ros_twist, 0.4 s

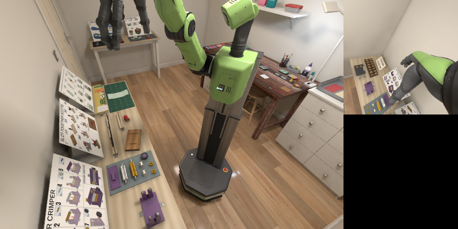R 574 -166 821, 0 0 -100, 100 0 0, 96, tips 15 -12 123, 23 105 124, 6 106 125, -10 40 67. Base. Camera 867 105 940, -63 -36 -69, -49 87 0

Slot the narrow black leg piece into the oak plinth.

twist: {linear: {x: -0.021, y: -0.112, z: -0.044}, angular: {x: 0.22, y: 0.26, z: -0.24}}
gripper: {position: 0.064}
thumb: {thumb_x: 0.000, thumb_y: 0.044, thumb_z: 0.002}
index: {index_x: 0.000, index_y: -0.047, index_z: 0.002}
middle: {middle_x: 0.000, middle_y: -0.043, middle_z: 0.000}
ring: {ring_x: 0.000, ring_y: 0.000, ring_z: 0.000}
cmd_vel: {linear: {x: 0.000, y: 0.000}, angular: {z: 0.000}}
